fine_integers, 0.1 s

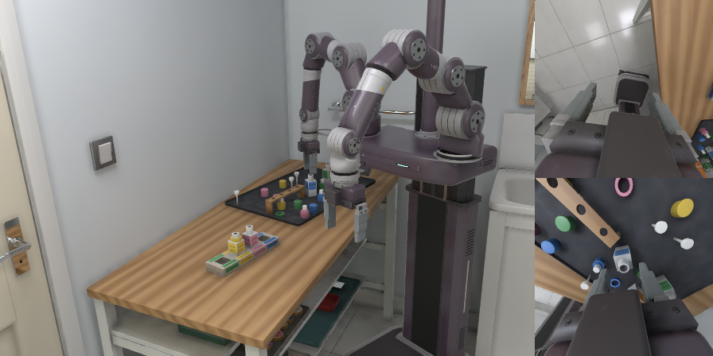R 45 -485 119, 0 -1 -100, -33 -94 1, 54. L 482 172 212, 0 0 -100, 0 -100 0, 94. Base. Camera 1270 996 742, -53 -78 -32, -81 58 -5
4501,-48533,11926,30897,-5219,48,5365,48209,17195,21194,-31399,2,37,9400,0,0,0

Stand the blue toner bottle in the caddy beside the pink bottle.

4505,-48476,9149,30943,-4909,38,5366,48187,17150,21212,-31404,2,25,9400,1,11,2
